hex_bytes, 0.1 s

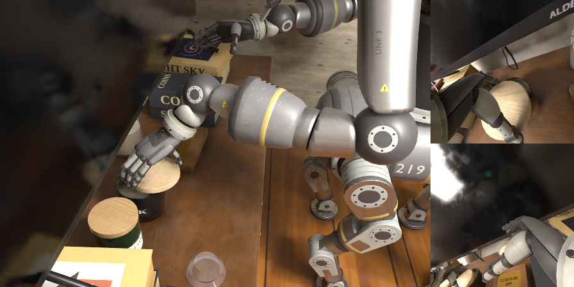R -2 392 885, -48 25 -84, -88 -10 47, 81, tips 13 -10 103, 18 89 104, 3 90 105, -11 90 102, -24 88 86. L -128 538 598, -6 99 8, 91 2 41, 81, tips 12 17 100, 18 -94 102, 4 -96 102, -10 -93 100, -24 -86 87. Camera 643, 0 62 79, 100 0 0

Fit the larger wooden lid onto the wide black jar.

80080080080080080000080080080080080080080080080080080080080080080083C78F8287FC7FB824005800800800800800800800800800800800800800800800
